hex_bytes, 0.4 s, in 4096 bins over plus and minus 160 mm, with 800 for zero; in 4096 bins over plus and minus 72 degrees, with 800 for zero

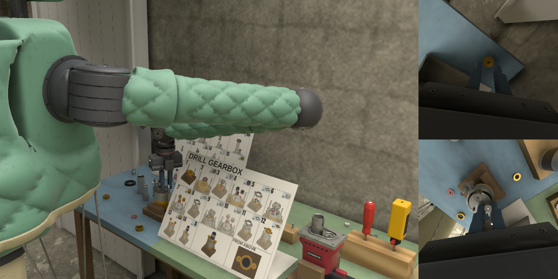R -146 646 1404, 0 100 0, 92 0 39, 15. L -221 713 1920, 0 100 0, 31 0 95, 25. Base. Camera 762, 0 32 95, 100 -1 0

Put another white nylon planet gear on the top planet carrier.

7FF807803800800800BAF800800800800800800C6E800800800
